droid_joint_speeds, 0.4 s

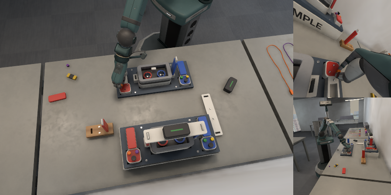R joints -26 38 95 9 -1, 635 291 51, 3 0 -100, 89 44 3, 4, tips 15 31 124, 16 55 126, 7 45 63. Torso joints 487. Base. Camera 806 658 826, -27 -28 -92, -77 64 3

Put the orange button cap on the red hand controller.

[0.00, -0.05, -0.01, 0.05, 0.00, 0.86, -0.001, -0.027, 0.004, -0.004, 0.033, 0.003, 0.000, 0.000, 0.003, 0.000, 0.000, 0.000, 0.000]
